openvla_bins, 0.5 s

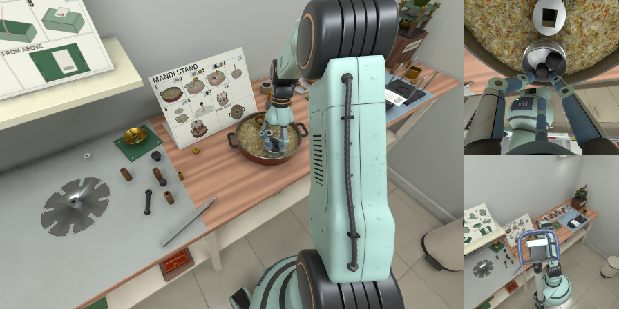R 160 -39 774, 2 83 56, 97 13 -22, 43, tips 0 -22 146, 15 15 156, -39 22 147. Base. Head -32 52. Camera 670, 0 -62 -79

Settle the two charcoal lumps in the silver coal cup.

128 137 139 128 128 128 76 128 128 128 128 128 128 128 128 128 128 128 128 128 128
